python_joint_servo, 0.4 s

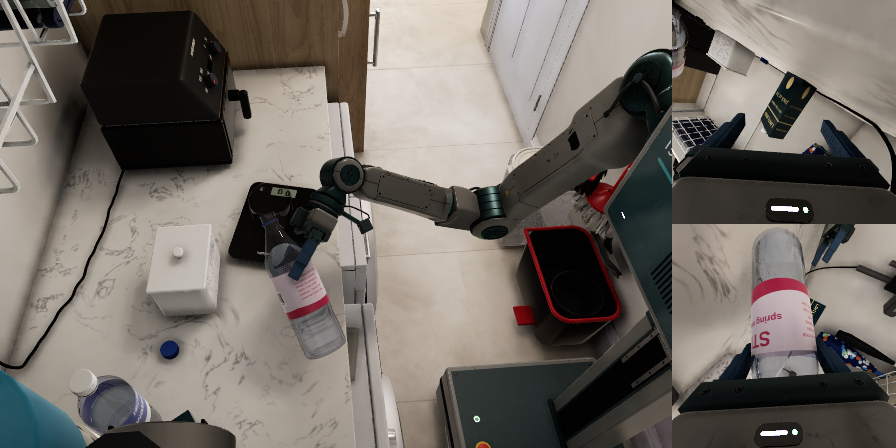R joints 25 6 94 60 -73 10, 697 -118 149, 51 78 -36, -25 53 81, 83. L joints 11 17 89 86 -35 -42, 699 256 73, 84 -53 -7, 45 78 -43, 110. Torso joints 892. Camera 634 380 987, -3 -58 -81, -100 7 -1
right.servo_j([0.435, 0.100, 1.637, 1.048, -1.280, 0.178])
right.gripper.move(0.083)
left.servo_j([0.183, 0.295, 1.553, 1.496, -0.613, -0.727])
left.gripper.move(0.110)
torso.move(0.892)

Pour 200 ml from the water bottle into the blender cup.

right.servo_j([0.365, 0.189, 1.598, 1.185, -1.018, 0.327])
right.gripper.move(0.073)
left.servo_j([0.182, 0.296, 1.553, 1.498, -0.612, -0.728])
